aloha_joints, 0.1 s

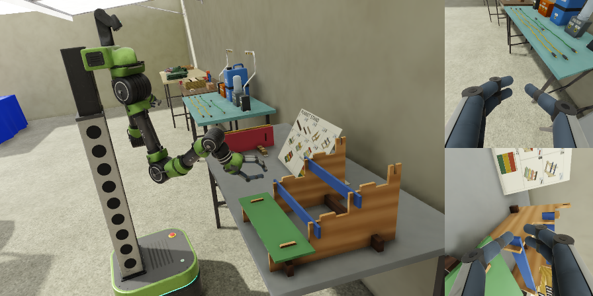R joints 54 8 118 17 -106 -25, 471 -586 163, 85 -30 -43, 38 -20 90, 17, tips 0 -17 146, 12 16 147, -12 16 147. L joints 82 6 137 59 -99 79, 282 647 272, 44 69 -57, 85 -53 0, 19, tips 0 18 146, 12 -18 146, -12 -17 147. Torso joints 518. Base. Camera -17 -1588 692, 30 89 -35, 93 -36 -12
[1.431, 0.097, 2.394, 1.025, -1.732, 1.379, 0.15, 0.000, 0.018, 0.146, 0.012, -0.018, 0.146, -0.012, -0.017, 0.147, 0.946, 0.132, 2.063, 0.289, -1.845, -0.445, 0.13, 0.000, -0.017, 0.146, 0.012, 0.016, 0.147, -0.012, 0.016, 0.147, 0.518, 0.000, 0.000, 0.000]

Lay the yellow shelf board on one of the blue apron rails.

[1.431, 0.097, 2.393, 1.026, -1.732, 1.379, 0.15, 0.000, 0.018, 0.146, 0.012, -0.018, 0.146, -0.012, -0.017, 0.147, 0.781, 0.047, 2.159, 0.299, -1.835, -0.161, 0.13, 0.000, -0.018, 0.146, 0.012, 0.016, 0.147, -0.012, 0.017, 0.146, 0.518, 0.000, 0.000, 0.000]
